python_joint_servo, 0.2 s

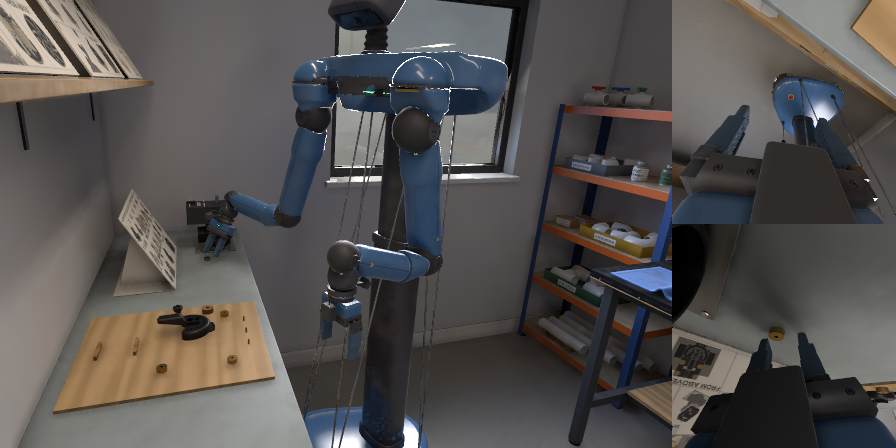R joints 79 12 83 28 -91 74, 269 -632 900, 46 4 -88, -43 88 -19, 39. L joints 5 -20 131 0 -111 -5, 300 234 954, 0 0 -100, 0 -100 0, 94. Torso joints 789. Base. Camera 880 945 1541, -59 -75 -30, -80 60 4
right.servo_j([1.374, 0.217, 1.440, 0.482, -1.596, 1.294])
right.gripper.move(0.039)
left.servo_j([0.082, -0.353, 2.285, -0.001, -1.930, -0.079])
left.gripper.move(0.094)
torso.move(0.789)
base.move(0.000, 0.000, 0.000)

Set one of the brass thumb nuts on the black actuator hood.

right.servo_j([1.330, 0.240, 1.434, 0.398, -1.625, 1.085])
left.servo_j([0.083, -0.353, 2.285, -0.001, -1.930, -0.080])
